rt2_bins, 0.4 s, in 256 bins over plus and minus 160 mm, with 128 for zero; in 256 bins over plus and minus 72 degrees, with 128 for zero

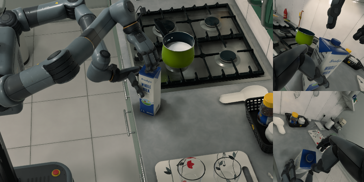R 630 -104 266, 4 -2 -100, 49 -87 4, 57, tips 17 10 123, 27 83 125, 6 84 125, -16 84 121. L 637 -90 126, 66 -56 -50, -64 -77 0, 96, tips 17 10 123, 29 -101 125, 6 -104 125, -18 -104 121. Camera 426 -1386 1379, 9 71 -70, 99 -15 -3

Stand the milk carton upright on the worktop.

0 100 111 145 122 118 150 73 128 125 128 128 131 128 128 131 128 128 131 128 117 137 136 128 128 128 0 128 129 128 128 126 127 128 127 128 128 126 128
